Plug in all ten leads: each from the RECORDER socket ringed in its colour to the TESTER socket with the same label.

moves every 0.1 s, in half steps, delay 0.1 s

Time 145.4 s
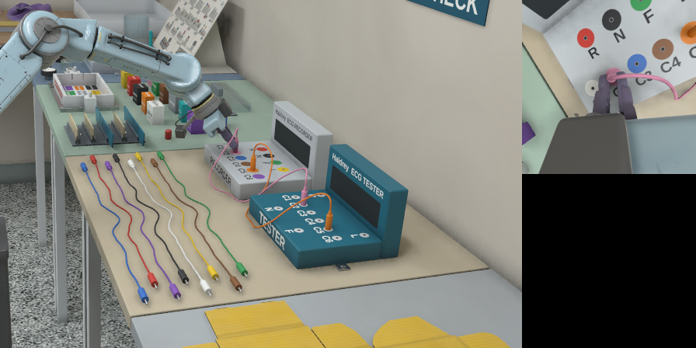C522 R497652673563578501502500400010e395590638

R500500500
R500498500
hold
hold
R499498499500500500510
R499498499500500500509
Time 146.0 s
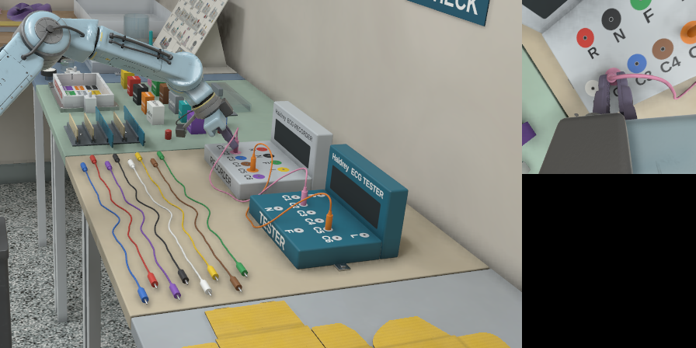C522 R497652673562579500502499400010e395590637

hold
hold
hold
hold
R487482501503504506500
R472466503506508511500
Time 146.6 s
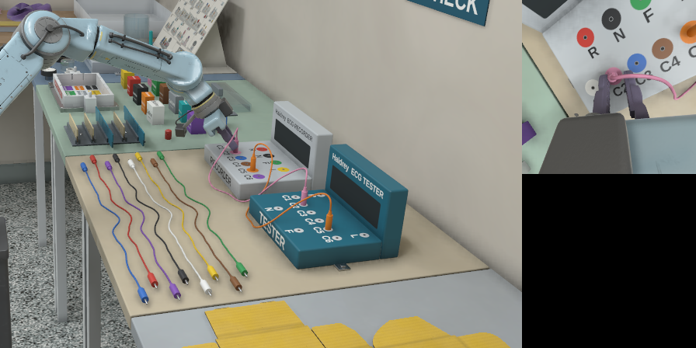C522 R496650673560580500500500400019e395589637

R459456502513512518500
R456458502517516525500
R460466497518520527500
R467478499517520528500
R470486499518520530500e511486483
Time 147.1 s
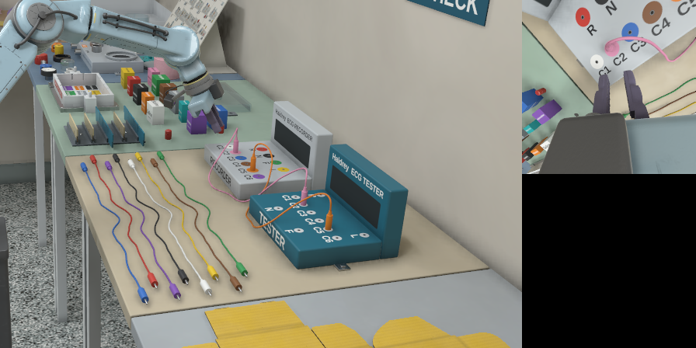C522 R486641674543590505484513402019e394581631

R472486494520520528500e510484482
R469490494520518528500
R467494493518518530500
R467498493518520530500
R469502494520520528500
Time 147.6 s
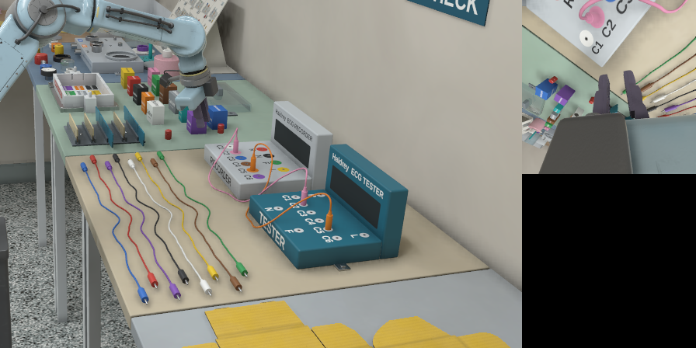C522 R477638672519597516461523411019e396576625

R469506494518518527500
R470508493518518527500
R470512496518518530500
R472514494518518530500
R475518497520520528500
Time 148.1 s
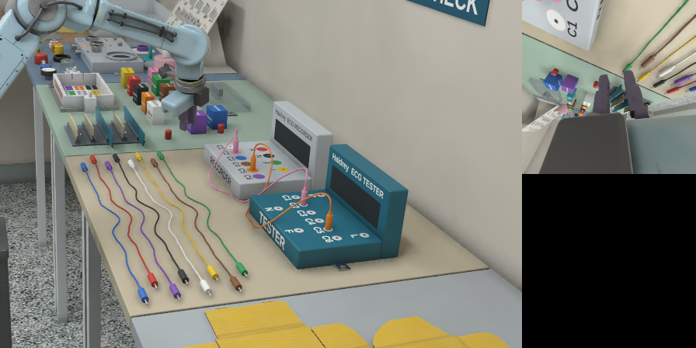C522 R469641671499595532440525424019e398572620

R475518497520520528500
R479520499518518527500
R480522500518518527500
R482524501518520530500
R484524501518520530500
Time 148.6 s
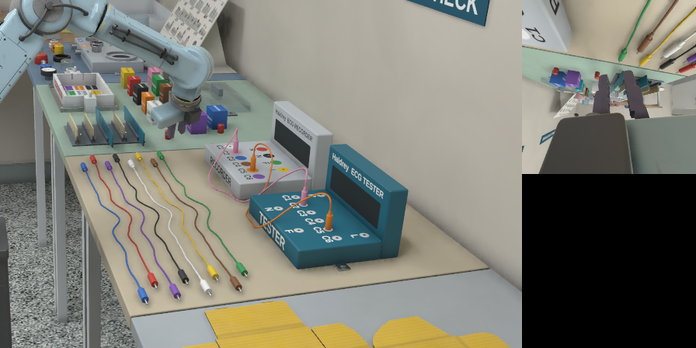C522 R463647671483585550421519441019e402571616

R487524504518518527500
R489524506518518527500
R490526507520518528500
R490526507520518528500
R492524509516516524500
